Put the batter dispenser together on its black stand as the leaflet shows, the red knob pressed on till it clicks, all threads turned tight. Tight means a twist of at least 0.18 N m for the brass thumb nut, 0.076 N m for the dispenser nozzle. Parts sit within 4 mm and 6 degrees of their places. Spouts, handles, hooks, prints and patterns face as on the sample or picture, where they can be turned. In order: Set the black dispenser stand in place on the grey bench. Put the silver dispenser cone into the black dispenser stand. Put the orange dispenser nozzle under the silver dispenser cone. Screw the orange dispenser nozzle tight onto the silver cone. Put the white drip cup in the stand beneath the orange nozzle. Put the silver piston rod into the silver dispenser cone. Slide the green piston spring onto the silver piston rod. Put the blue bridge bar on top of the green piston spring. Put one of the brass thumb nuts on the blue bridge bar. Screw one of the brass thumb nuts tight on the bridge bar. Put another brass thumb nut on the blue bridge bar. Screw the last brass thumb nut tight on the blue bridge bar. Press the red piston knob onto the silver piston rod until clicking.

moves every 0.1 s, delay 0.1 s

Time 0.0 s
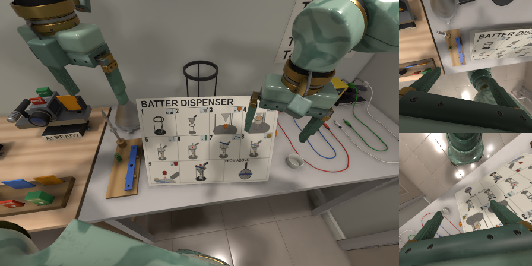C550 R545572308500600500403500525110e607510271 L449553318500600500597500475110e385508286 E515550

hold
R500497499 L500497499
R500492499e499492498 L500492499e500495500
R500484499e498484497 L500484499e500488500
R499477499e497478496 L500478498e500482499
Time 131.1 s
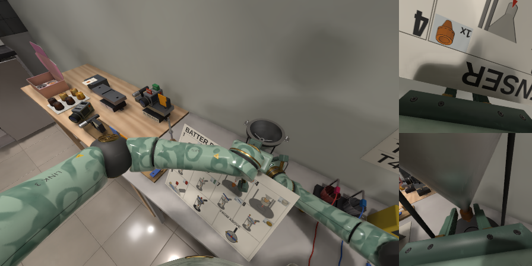C547 R565650361480518596598500521037e600606248 L549613335542564564417500555028e455573299 E500547

R500500499500494500500
R498499500501481500500
R499500500500474500500
R499500499499471500495
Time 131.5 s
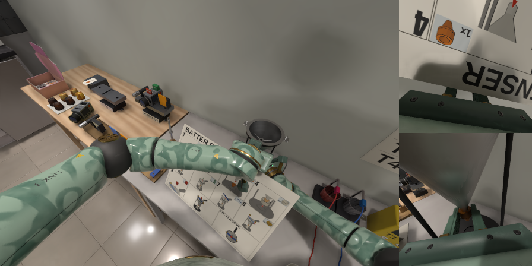C547 R565650361466517593594499534025e609597258 L549613335542564564417500555028e455573299 E500547

R500500498499468501500
R500500497499470500500
R500500498498482499500
R501500500499500500510
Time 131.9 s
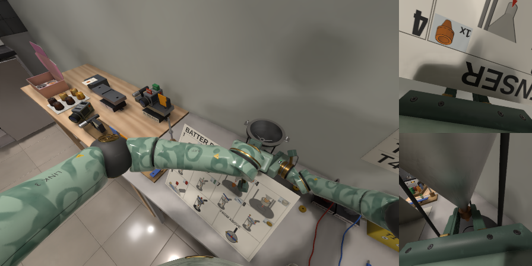C547 R564650360431517571572499570025e609587273 L549613335542564564417500555028e455573299 E500547

R501500501500519500509
R501500501500530500500
R501500500499531500500
R500499501500529500500
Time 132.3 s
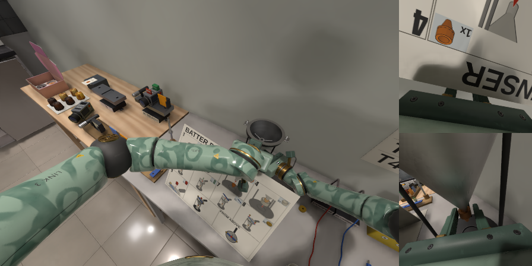C547 R564650361455517587589500546034e610595259 L549613335542564564417500555028e454573299 E500547

R502500500500527500500
R504502498499518500500
R503501498500505499487
R499499500501490500500
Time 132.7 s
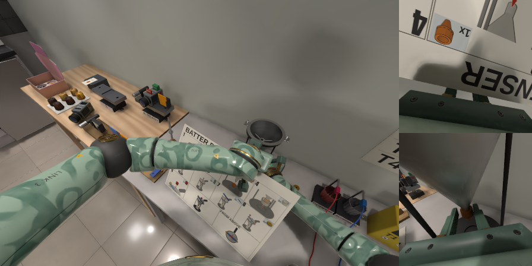C547 R566650361483518597598500517034e599607248 L549613335542564564417500555028e455573299 E500547

R498499501501479500500
R499499500500473500500
R500500498499470501500
R500500497499469501495
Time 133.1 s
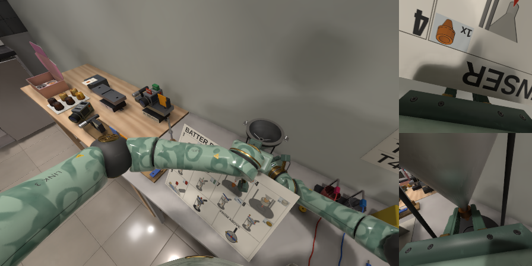C547 R564650361454517587588499547025e611592264 L549613335542564564417500555028e455573299 E500547

R500499498499476500500
R500499499498486499500
R500500498498493499500
hold
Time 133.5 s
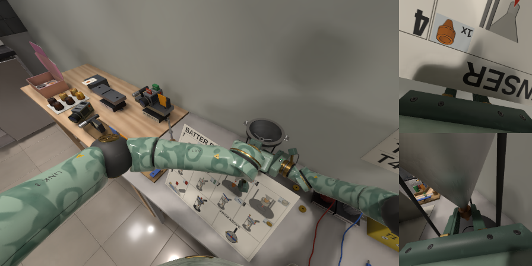C547 R564650360431518571572500570025e609587273 L550613335542564564417500555028e455573299 E500547

R500501499500499500500
R500500499
hold
hold
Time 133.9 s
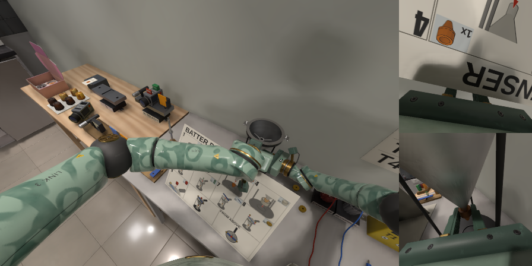C547 R564650360431518570571500571025e609587273 L549613335542564564417500555028e455573299 E500547

R500500499500499500512
hold
hold
hold
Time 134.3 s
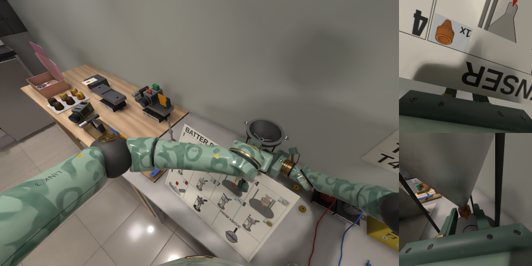C547 R565650360430518569571500571037e609587273 L549613335542564564416500555028e455573299 E500547

hold
hold
R505501490500510500500 L500500499500500500518
R511501480499520499500 L500497499
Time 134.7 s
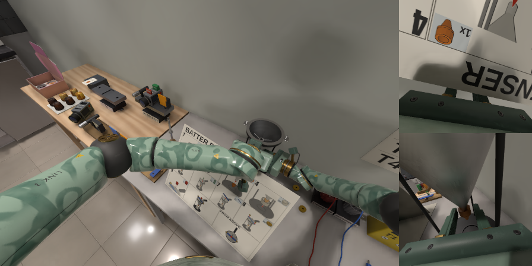C547 R565651358434518573574500567037e611587270 L549613335542564564417500555034e455573298 E500547

R515501471497522498500 L500482499499498499500
R516500468496520497500 L499467499497496496500
R519501464495517497500 L497461500492490492500
R521501458494513497503 L492462501488484488500
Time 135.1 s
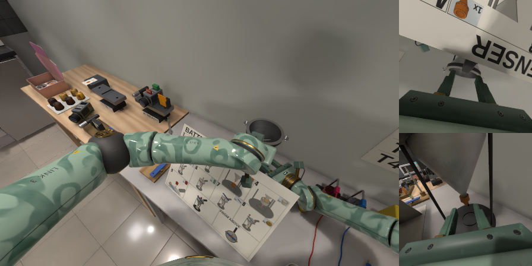C547 R573651345460525588591501541037e620590247 L549602335541565563413509548046e454570300 E500547

R521500454493510496500e513495449 L483471501486481486500
R518500451493507496523e513488455 L473481501486479485500
R514500447494504497500 L465488501486478485500
R511501444495501498538 L460493502486478486500
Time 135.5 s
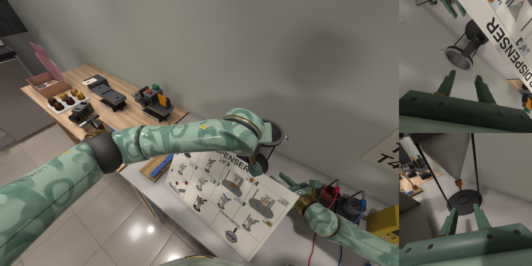C547 R581651324471537588595500531060e627585228 L538592335538569562408537515046e448573300 E500547

R509502442496499498500 L458496503486477486500e474516493
R508502440496497498500 L457497502486477486500
R507502440497494498500 L455499501486477486500
R506503439498492499500 L453499502486477486500
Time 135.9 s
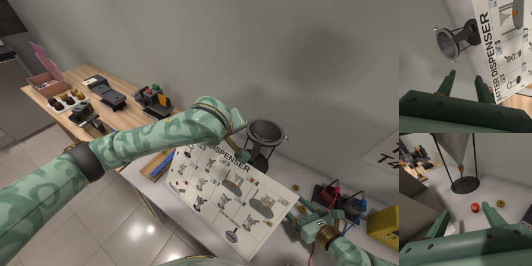C547 R585652298469543584594500535075e634571221 L520590335534574559420555476046e435579297 E500547

R505503439498490499500 L453500502486477486500
R505504439499488499500 L454500501486477486500
R505504438500486500500 L454500501486477486500
R504505436500485501500 L453500501486477486500
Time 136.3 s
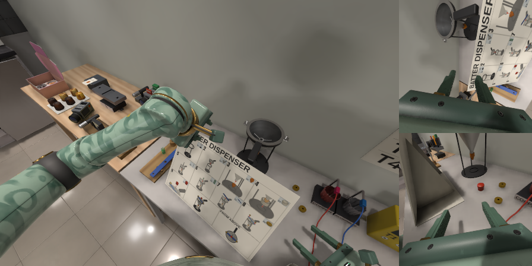C547 R587654271456546577586500550075e638561220 L500590336531578555448562441046e420581292 E500547

R504505437500485500500 L454500501486477486500
R503505440500485500500 L454501501487477487500e466500483
R500509454500487500500 L454500502488476488500e468498483
R496514470500491500500 L454500502488475489500e469493484
